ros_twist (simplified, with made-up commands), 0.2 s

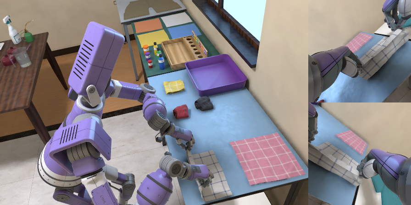R 490 -203 863, 9 1 -100, 99 12 9, 0, tips 10 54 119, 21 48 125, 4 67 124, -12 54 122. L 463 -11 855, 9 -2 -100, -99 14 -9, 0, tips 17 -44 122, 22 -57 126, 4 -54 124, -12 -50 122. Base. Camera 367 -804 1876, -2 75 -66, 99 -9 -13

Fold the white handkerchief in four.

right_twist: {linear: {x: 0.087, y: 0.013, z: 0.008}, angular: {x: -0.06, y: 0.25, z: 0.04}}
right_gripper: {position: 0.000}
right_thumb: {thumb_x: 0.000, thumb_y: 0.000, thumb_z: 0.000}
right_index: {index_x: 0.000, index_y: 0.000, index_z: 0.000}
right_middle: {middle_x: 0.000, middle_y: 0.000, middle_z: 0.000}
right_ring: {ring_x: 0.000, ring_y: 0.000, ring_z: 0.000}
left_twist: {linear: {x: 0.081, y: 0.009, z: 0.006}, angular: {x: 0.07, y: 0.23, z: 0.01}}
left_gripper: {position: 0.000}
left_thumb: {thumb_x: 0.000, thumb_y: 0.000, thumb_z: 0.000}
left_index: {index_x: 0.000, index_y: 0.000, index_z: 0.000}
left_middle: {middle_x: 0.000, middle_y: 0.000, middle_z: 0.000}
left_ring: {ring_x: 0.000, ring_y: 0.000, ring_z: 0.000}
cmd_vel: {linear: {x: 0.000, y: 0.000}, angular: {z: 0.00}}
